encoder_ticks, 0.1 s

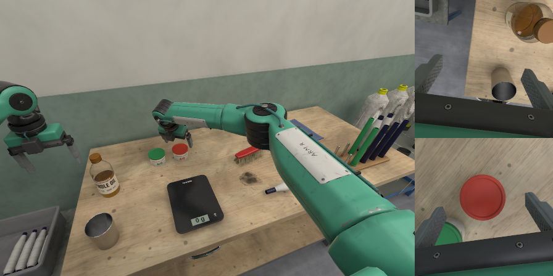R joints 89 10 -103 52 -104 76 -98, 819 -127 100, 27 -22 -94, -60 -80 1, 110. L joints 92 42 -84 86 91 -98 44, 663 265 233, 0 0 -100, 0 -100 0, 110. Torso joints 720. Camera 140 -28 625, 76 -27 -60, -33 -94 0
3057,2167,881,2634,867,2911,936,110,3099,2529,1093,3028,3085,937,2549,110,720

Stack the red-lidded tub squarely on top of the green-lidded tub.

3049,2165,879,2626,865,2904,933,99,3099,2529,1093,3027,3085,937,2549,110,720
